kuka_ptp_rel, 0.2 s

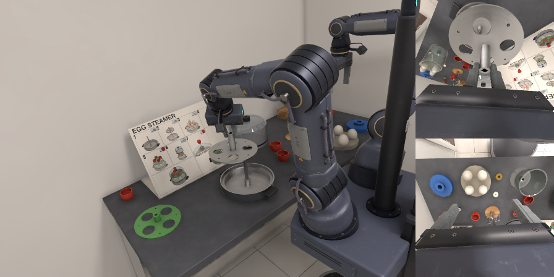R joints -17 -12 -17 105 -24 88 2, 303 -327 283, 0 0 -100, 0 100 0, 110. L joints -7 -7 -4 111 1 60 -54, 383 199 268, 28 -37 -89, 80 60 0, 22. Torso joints 516. Camera -281 753 688, 74 -51 -44, -62 -77 -15

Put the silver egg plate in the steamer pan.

L: PTP_REL {A1 -2.38, A2 2.89, A3 3.72, A4 -0.05, A5 -1.08, A6 -2.99, A7 6.08}
L: GRIP(0.2)
